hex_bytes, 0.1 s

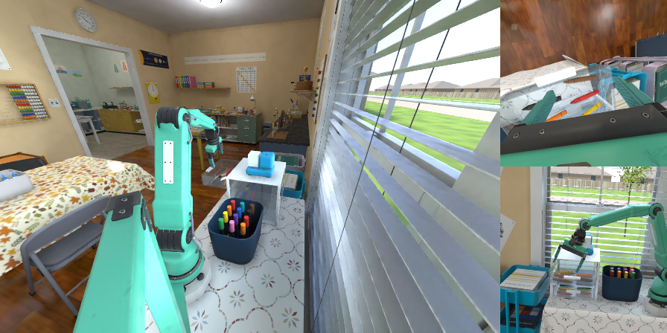R -192 363 901, 2 93 36, 27 -35 90, 110. Camera 1365, 0 42 91, 100 0 0

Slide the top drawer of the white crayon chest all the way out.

8697FB828806808805007
